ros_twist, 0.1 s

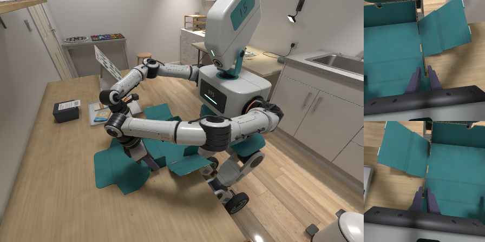R 487 -107 836, -36 -7 -93, 1 100 -8, 13. L 490 118 835, -36 6 -93, 1 100 6, 24. Base. Camera 579 553 1404, -35 -71 -61, -89 45 0

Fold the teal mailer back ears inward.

right_twist: {linear: {x: 0.000, y: 0.000, z: 0.000}, angular: {x: 0.00, y: 0.00, z: 0.00}}
right_gripper: {position: 0.000}
left_twist: {linear: {x: 0.000, y: 0.000, z: 0.000}, angular: {x: 0.00, y: 0.00, z: 0.00}}
left_gripper: {position: 0.000}
cmd_vel: {linear: {x: 0.000, y: 0.000}, angular: {z: 0.00}}
